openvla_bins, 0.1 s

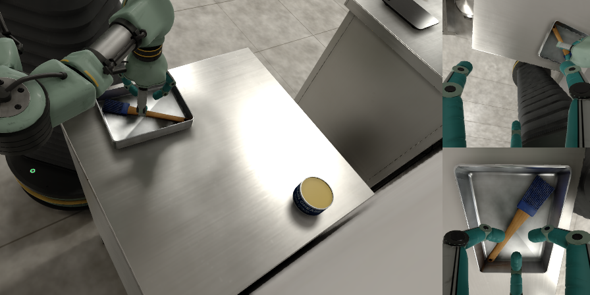R -180 -111 748, -22 53 82, 2 -84 54, 39, tips 0 -27 133, 24 14 133, -23 13 133. L -16 -386 666, -22 53 82, -20 80 -56, 142, tips 0 82 147, 71 -41 147, -71 -41 147. Camera 643, 22 -53 -82

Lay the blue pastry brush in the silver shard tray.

128 122 116 128 128 128 98 128 128 128 129 128 129 128 128 128 128 128 128 128 128 128 255 128 128 128 128 128 128 128 128 128
